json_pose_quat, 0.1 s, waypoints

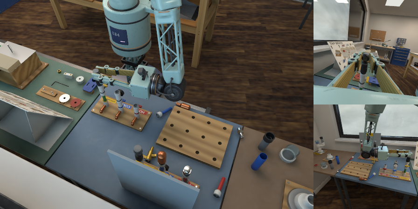R 627 229 248, 16 -99 0, -99 -16 0, 29. Base. Camera 1170 773 977, -54 -27 -80, -42 91 -2
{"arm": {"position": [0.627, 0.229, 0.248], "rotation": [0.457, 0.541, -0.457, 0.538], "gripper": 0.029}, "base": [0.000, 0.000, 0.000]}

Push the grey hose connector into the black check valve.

{"arm": {"position": [0.627, 0.229, 0.233], "rotation": [0.452, 0.546, -0.463, 0.533], "gripper": 0.000}, "base": [0.000, 0.000, -0.001]}
